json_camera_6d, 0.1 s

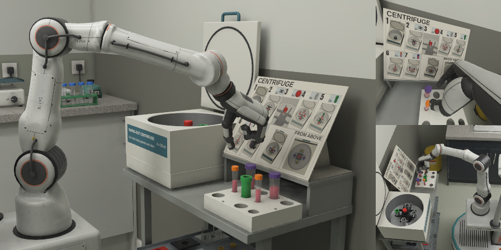R 163 55 1468, -6 85 52, 99 -3 17, 25, tips 21 34 177, 21 100 178, 9 61 106, -14 57 94, -30 56 85. Base. Camera 531, 0 -98 -19
{"arm": {"position": [0.163, 0.055, 1.468], "rotation": [-0.159, -0.522, 0.838, 0.985, -0.029, 0.169], "gripper": 0.025, "thumb": [0.021, 0.034, 0.177], "index": [0.021, 0.100, 0.178], "middle": [0.009, 0.061, 0.106], "ring": [-0.014, 0.057, 0.094], "little": [-0.030, 0.056, 0.085]}, "base": [0.000, 0.000, 0.000]}

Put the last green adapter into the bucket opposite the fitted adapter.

{"arm": {"position": [0.171, 0.084, 1.442], "rotation": [-0.195, -0.514, 0.835, 0.978, -0.035, 0.207], "gripper": 0.025, "thumb": [0.022, 0.034, 0.177], "index": [0.021, 0.099, 0.178], "middle": [0.009, 0.061, 0.105], "ring": [-0.014, 0.057, 0.093], "little": [-0.029, 0.056, 0.085]}, "base": [0.000, 0.000, 0.000]}
